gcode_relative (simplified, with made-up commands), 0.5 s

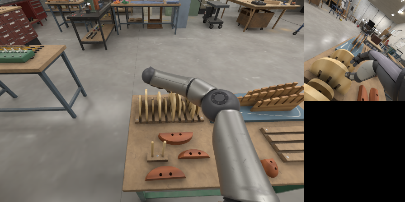R 631 -134 203, 29 -19 -94, 0 -98 19, 27, tips 12 20 104, 20 59 106, 6 59 105, -8 34 55. Base. Camera 132 0 650, 69 -2 -72, -3 -100 0

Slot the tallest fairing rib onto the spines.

G91 G1 X0.3 Y-1.7 Z-0.4 A0.0 B0.0 C0.0 S26.5
M100 (base) -0.3 0.1 0.0
